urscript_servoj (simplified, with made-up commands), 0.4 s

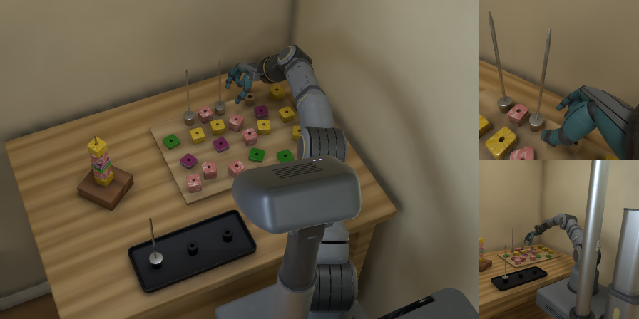R joints 25 57 9 50 38 51 -31, 675 -82 76, -1 50 -86, 100 1 0, 28, tips 13 11 104, 13 67 106, 5 37 62. Torso joints 456. Base. Camera -440 434 1368, 56 -27 -79, -41 -91 2
servoj([0.4297, 1.0005, 0.1652, 0.8721, 0.6674, 0.8899, -0.5334])
rq_move(166)
set_thumb([0.013, 0.011, 0.104])
set_index([0.013, 0.067, 0.106])
set_middle([0.005, 0.037, 0.062])
set_torso([0.456])
set_base([0.000, 0.000, 0.0000])

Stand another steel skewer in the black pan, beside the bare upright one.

servoj([0.4153, 0.9952, 0.1684, 0.8950, 0.6709, 0.8544, -0.5296])
rq_move(165)
